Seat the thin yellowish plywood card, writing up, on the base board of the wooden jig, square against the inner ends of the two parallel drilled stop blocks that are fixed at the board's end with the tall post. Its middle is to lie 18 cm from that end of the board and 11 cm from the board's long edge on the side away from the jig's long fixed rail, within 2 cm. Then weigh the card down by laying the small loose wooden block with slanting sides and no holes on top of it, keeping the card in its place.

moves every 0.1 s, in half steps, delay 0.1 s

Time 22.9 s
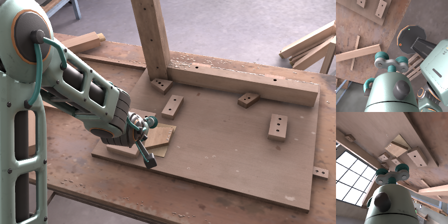C544 R477660401517573567430556457040e449551336 L414596394507600497485498401040e346541360

done
